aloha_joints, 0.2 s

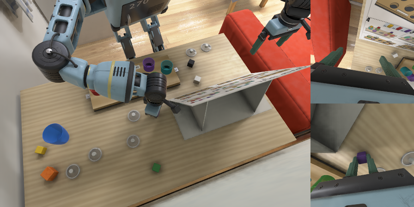R joints 118 38 -101 96 -93 78 -163, 533 -196 29, -1 0 -100, 66 -75 0, 26. L joints 122 45 -78 89 -89 103 -144, 561 276 193, 0 -1 -100, -15 -99 1, 110. Torso joints 366. Base. Camera 784 -329 732, -37 19 -91, 48 88 -1
[2.122, 0.784, -1.363, 1.557, -1.546, 1.796, -2.516, 1.00, 2.057, 0.669, -1.759, 1.676, -1.616, 1.368, -2.851, 0.23, 0.366, 0.000, 0.000, 0.000]

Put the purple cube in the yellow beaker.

[2.123, 0.784, -1.362, 1.557, -1.546, 1.796, -2.515, 1.00, 2.063, 0.673, -1.757, 1.685, -1.614, 1.373, -2.847, 0.00, 0.366, 0.000, 0.000, 0.000]
